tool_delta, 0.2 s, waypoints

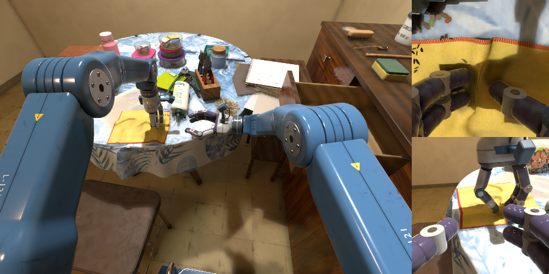R -52 481 495, -97 14 18, 18 0 98, 42, tips 0 -30 145, 12 29 147, -12 29 147. L -196 544 568, -1 100 3, 1 3 -100, 16, tips 0 16 144, 12 -16 146, -12 -17 146. Head 9 47. Camera 1320, 0 74 67, 100 0 0

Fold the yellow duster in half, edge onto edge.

R499500500500500500501t500500501i500500500m500500500 L500499504499500500484t500488495i500509497m500510496 E499500
